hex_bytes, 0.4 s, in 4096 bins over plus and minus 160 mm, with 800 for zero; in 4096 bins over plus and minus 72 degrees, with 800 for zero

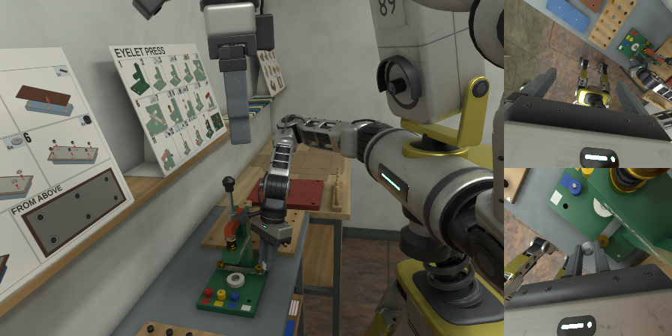R -3 535 704, -19 97 -14, -60 0 80, 20. L -21 81 383, 0 100 0, -4 0 100, 110. Base. Camera 1429, -3 35 94, 100 8 0

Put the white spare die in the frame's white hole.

B0A6A49557597E0AF3FF1800800800800800800000800800800
